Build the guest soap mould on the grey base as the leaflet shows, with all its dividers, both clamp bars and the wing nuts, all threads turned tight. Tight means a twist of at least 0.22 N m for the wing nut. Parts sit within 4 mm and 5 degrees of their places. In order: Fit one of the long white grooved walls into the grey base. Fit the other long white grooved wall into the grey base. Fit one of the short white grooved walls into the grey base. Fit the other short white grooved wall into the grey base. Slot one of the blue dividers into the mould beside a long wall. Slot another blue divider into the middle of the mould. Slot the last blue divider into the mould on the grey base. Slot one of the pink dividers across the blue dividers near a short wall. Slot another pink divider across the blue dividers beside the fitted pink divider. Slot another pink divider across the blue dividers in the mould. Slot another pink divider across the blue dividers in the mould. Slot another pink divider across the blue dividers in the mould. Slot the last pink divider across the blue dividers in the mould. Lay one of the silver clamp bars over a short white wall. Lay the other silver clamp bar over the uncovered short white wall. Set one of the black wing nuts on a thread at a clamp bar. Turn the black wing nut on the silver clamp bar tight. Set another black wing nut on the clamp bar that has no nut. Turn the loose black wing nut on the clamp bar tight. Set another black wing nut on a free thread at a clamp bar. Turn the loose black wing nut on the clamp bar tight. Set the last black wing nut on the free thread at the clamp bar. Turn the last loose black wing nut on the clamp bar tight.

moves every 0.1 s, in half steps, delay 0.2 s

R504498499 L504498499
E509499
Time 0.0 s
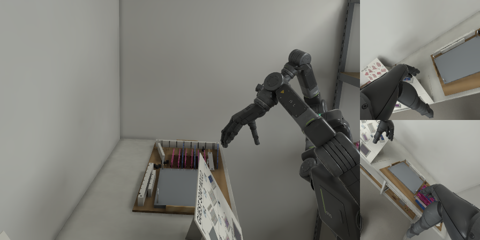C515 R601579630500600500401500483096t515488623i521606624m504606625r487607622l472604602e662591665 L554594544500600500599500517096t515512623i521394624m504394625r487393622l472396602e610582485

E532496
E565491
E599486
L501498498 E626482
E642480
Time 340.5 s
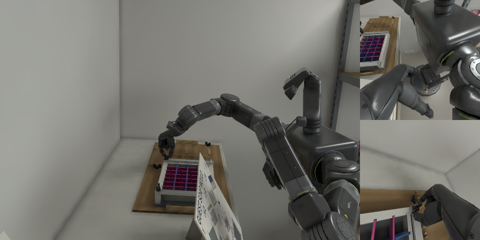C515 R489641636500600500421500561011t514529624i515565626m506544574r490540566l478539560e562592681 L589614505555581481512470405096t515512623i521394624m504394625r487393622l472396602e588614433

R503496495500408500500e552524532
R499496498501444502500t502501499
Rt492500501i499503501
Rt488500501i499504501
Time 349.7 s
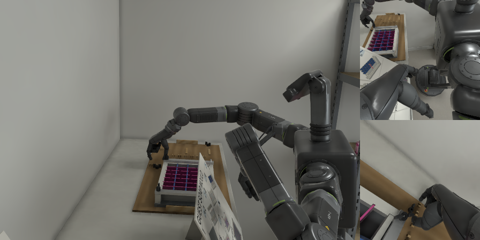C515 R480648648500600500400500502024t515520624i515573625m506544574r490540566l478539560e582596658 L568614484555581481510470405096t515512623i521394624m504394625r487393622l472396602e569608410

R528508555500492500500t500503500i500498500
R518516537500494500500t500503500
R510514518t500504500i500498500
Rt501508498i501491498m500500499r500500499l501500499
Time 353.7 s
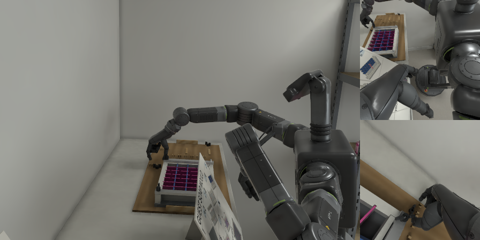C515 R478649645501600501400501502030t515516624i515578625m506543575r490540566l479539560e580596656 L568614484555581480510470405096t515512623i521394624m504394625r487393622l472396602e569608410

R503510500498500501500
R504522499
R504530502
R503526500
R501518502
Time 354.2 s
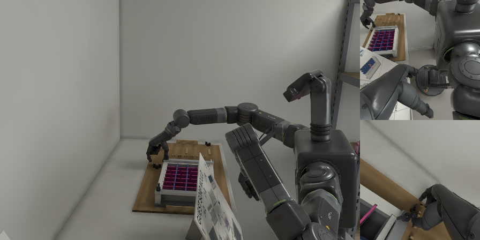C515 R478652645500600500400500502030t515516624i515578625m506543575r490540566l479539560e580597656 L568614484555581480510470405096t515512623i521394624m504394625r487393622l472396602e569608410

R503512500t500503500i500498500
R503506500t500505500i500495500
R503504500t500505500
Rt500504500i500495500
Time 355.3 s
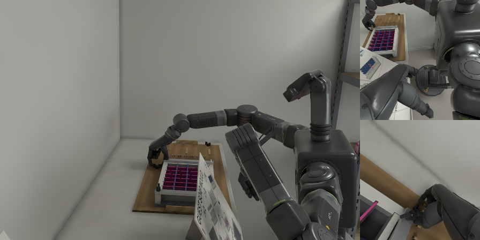C515 R479656645500600500400500502021t515522624i515571626m506543574r490540566l479539559e580600656 L568614484555581480510470405096t515512623i521394624m504394625r487393622l472396602e569608410

R502464499t501507499i501492498m500500497r500500497
R509434498501494502500t500505499i500494499m500500497r500500497l501501498
R524410498500484500500m500500497l500501498e522464510
R547404494500478500500t500506499m500500497r500501498e541464523
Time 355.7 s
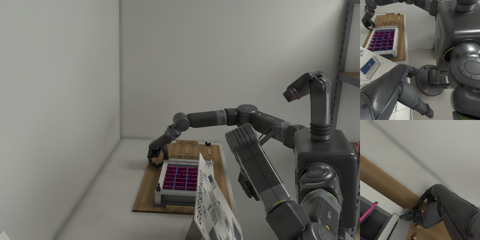C515 R478654645500600500400500502020t515522624i515570625m506544570r490540562l479539555e580599656 L568614484555581480510470405096t515512623i521394624m504394625r487393622l472396602e569608410

R575414489500476500500i501494499m500501498e562466536
R595436485500476500500t500507499i501493499r499501499e574480545
R609450484499474498500t500509499i501491499m500501499r499501499l500501499e583490548
R616464483499474498500t501510498i502490498m500500498r500501498e590502544
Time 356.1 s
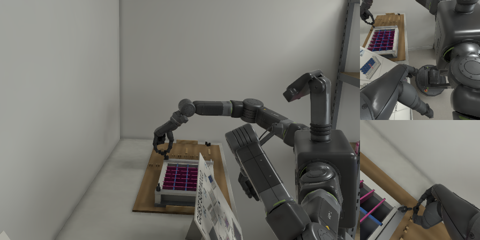C515 R486637643500600501401500490021t515522624i515571625m506544566r491541559l479540554e587592661 L568614484555581480510470405096t515512623i521394624m504394625r487393622l472396602e569608410

R619478483499474498500t501511498i502489498m500500498r500501498l500501498e592506540
R621484482499474498500t501512498i501488497m500500498r500501498
R622492480499474498500t501513497i501488497
R617502480499474498500r500501499
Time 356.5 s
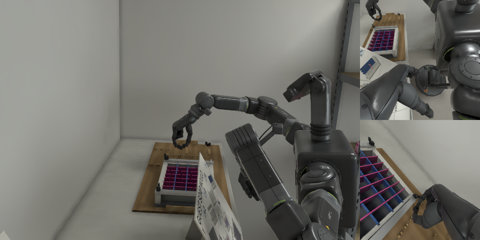C515 R508629639499600501404500473020t515522624i516570626m506545564r490542558l478541552e605591669 L568614484555581480510470405096t515512623i521394624m504394625r487393622l472396602e569608410

R612514481499476498500
R592528485499478498500
R559542489500484497500
R527540495500488497500
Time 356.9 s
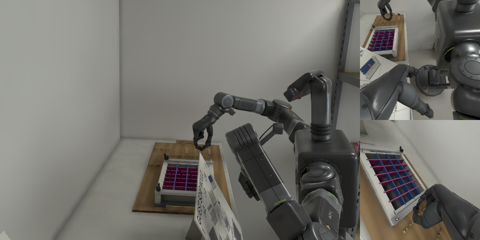C515 R531629635499600500410499457020t515523624i515571625m506545563r490542556l478542551e623597674 L568614484555581480510470405096t515512623i521394624m504394625r487393622l472396602e569608410

R509524498t501508499i501491498
Rt501505499i501494499
Rm500500501r500500501l500500501
Rt500506499m500500502r500500502l500499502
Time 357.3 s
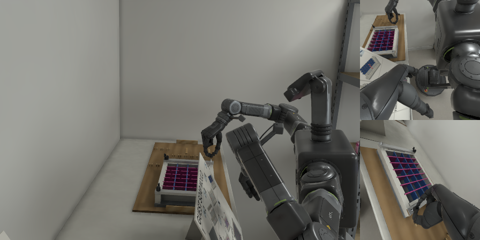C515 R539636633500600501414500449021t515522624i515571625m506545563r490543556l478542551e630600675 L568614484555581480510470405096t515512623i521394624m504394625r487393622l472396602e569608410

hold
hold
hold
R497500500
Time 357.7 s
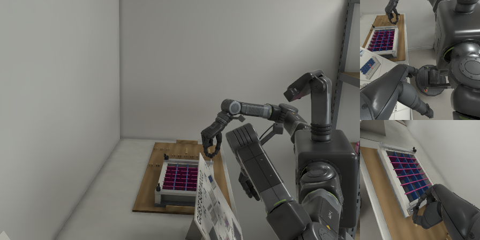C515 R539636633500600500414500449021t515522624i516571625m506545565r490542558l478541553e630600675 L568614484555582480510470405096t515512623i521394624m504394625r487393622l472396602e569608410

hold
Rm500499501r500499501
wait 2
R502500499
R502504499501502502500
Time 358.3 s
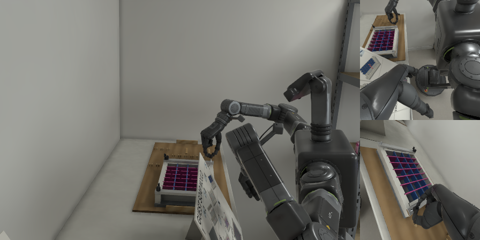C515 R538636633500600500414500449021t515522624i516571625m506544566r490542559l478541553e629600675 L568614484555582480510470405096t515512623i521394624m504394625r487393622l472396602e569608410

R500508500
R500510500
R500512500
R502512499
R502512499t501507499i500494499
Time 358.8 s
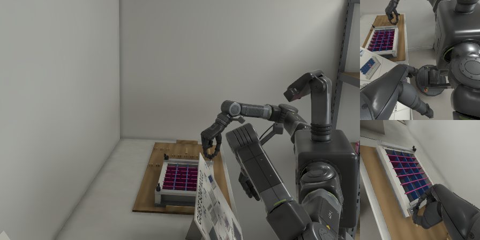C515 R538638633500600501413500450021t515522624i516571625m506544566r490542559l478541553e630601675 L568614484555582480510470405096t515512623i521394624m504394625r487393622l472396602e569608410

R500498500t501508499i500493499r500501499
R498490501m500501499l501500499
hold
Rr499500499l500501499
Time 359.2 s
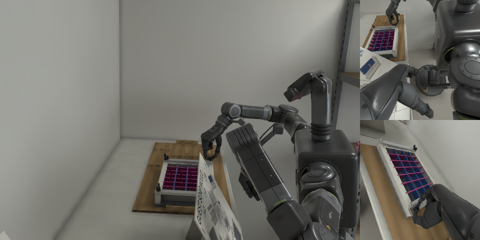C515 R539639633500600501413500450020t515522624i515571626m506544566r490542559l478541553e630601675 L568614484555582480510470405096t515512623i521394624m504394625r487393622l472396602e569608410

hold
hold
R500494500t501506499i501494499
R500490500r500500501l501499501
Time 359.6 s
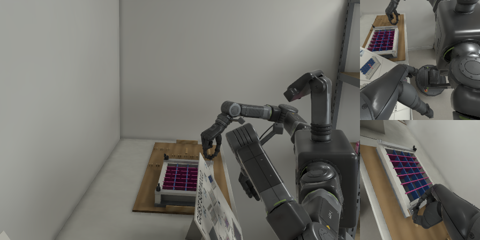C515 R538638633500600501413500450021t515522624i515571626m506545565r490542558l478541552e630601675 L568614484555582480510470405096t515512623i521394624m504394625r487393622l472396602e569608410

R503490500500500503500m500500501
R504494502t500506499
hold
hold
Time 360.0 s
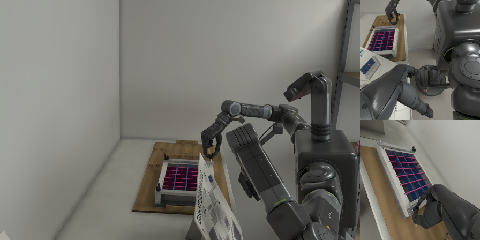C515 R539637633499600501413499450021t515522624i515571626m506545566r490542558l478541553e630601675 L568614484555581480510470405096t515512623i521394624m504394625r487393622l472396602e569608410

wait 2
R500500500
R500502500499500498500
R500506500
R500510500
R500512500
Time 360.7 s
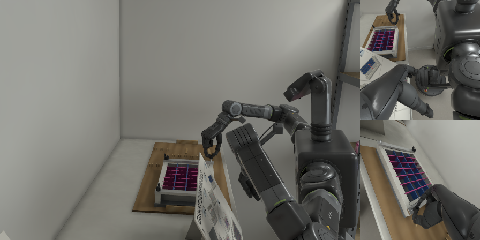C515 R539637633499600501413499450021t515522624i515571626m506545566r490542559l479541553e631601675 L568614484555582480510470405096t515512623i521394624m504394625r487393622l472396602e569608410

R500512500
R500510500
hold
hold
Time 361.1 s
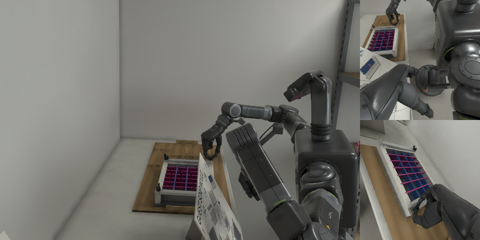C515 R539639633499600500413499450021t515522624i515571626m506545566r490542559l479541553e631602675 L568614484555582480510470405096t515512623i521394624m504394625r487393622l472396602e569608410

Rt500505499i501495499
Rt500502500i500498500
Rt500499500i500501500
hold
Rt500498500i500502500
Rt500498500i500502500
Rt500496500i500504500
Rt500497500i500504500m500499504r500500502l500499502
Rm500499505r500501503l500499504
Rm500500506r500498506
